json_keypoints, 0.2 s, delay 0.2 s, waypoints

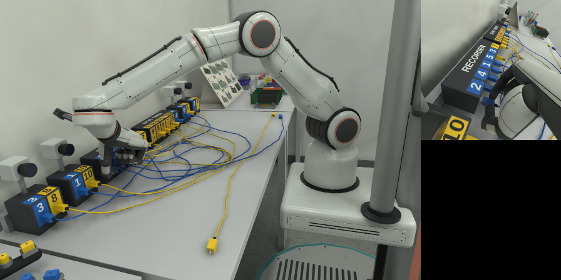R 663 231 36, 32 -4 -95, -4 -100 2, 3, tips 24 49 154, 25 83 157, 9 64 89, -14 61 79, -31 59 72. Base. Camera 86 891 429, 35 -87 -36, -94 -34 -8
{"arm": {"points": [624.7, 235.1, 149.1, 663.9, 242.5, 35.3, 662.9, 219.1, 35.9], "thumb": [24.2, 48.8, 154.2], "index": [25.4, 83.2, 157.1], "middle": [9.2, 63.8, 89.4], "ring": [-14.3, 61.2, 79.5], "little": [-31.3, 59.4, 72.4]}, "base": [0.0, 0.0, 0.000]}

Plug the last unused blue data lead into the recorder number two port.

{"arm": {"points": [605.9, 239.8, 145.6, 648.3, 245.7, 32.6, 648.0, 217.6, 34.6], "thumb": [24.3, 45.2, 154.2], "index": [24.5, 87.4, 156.9], "middle": [9.2, 63.0, 89.7], "ring": [-14.6, 61.6, 79.0], "little": [-30.7, 59.3, 72.4]}, "base": [0.1, 0.1, 0.000]}
